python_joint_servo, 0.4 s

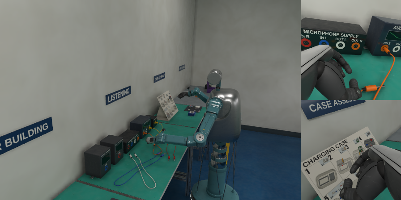R joints 12 48 11 131 26 -75 102, 521 -382 1086, 73 42 -55, 50 -87 0, 7, tips 18 31 106, 18 63 108, 6 44 74. L joints 15 48 -2 80 94 -51 5, 521 380 876, 12 -75 -65, -98 -19 4, 7, tips 17 -31 107, 18 -63 108, 7 -44 74. Torso joints 314. Base. Camera -97 1973 1710, 36 -89 -26, -93 -38 1
right.servo_j([0.217, 0.845, 0.187, 2.285, 0.446, -1.303, 1.781])
right.gripper.move(0.007)
right.move_thumb(0.018, 0.031, 0.106)
right.move_index(0.018, 0.063, 0.108)
right.move_middle(0.006, 0.044, 0.074)
left.servo_j([0.258, 0.833, -0.028, 1.389, 1.639, -0.892, 0.094])
left.gripper.move(0.007)
left.move_thumb(0.017, -0.031, 0.107)
left.move_index(0.018, -0.063, 0.108)
left.move_middle(0.007, -0.044, 0.074)
torso.move(0.314)
base.move(0.000, 0.000, 0.000)

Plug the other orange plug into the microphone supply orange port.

right.servo_j([0.218, 0.844, 0.185, 2.284, 0.445, -1.303, 1.781])
right.gripper.move(0.008)
right.move_thumb(0.018, 0.031, 0.107)
right.move_middle(0.005, 0.044, 0.074)
left.servo_j([0.284, 0.806, -0.012, 1.300, 1.715, -0.958, -0.082])
left.move_index(0.017, -0.063, 0.108)
left.move_middle(0.007, -0.044, 0.073)
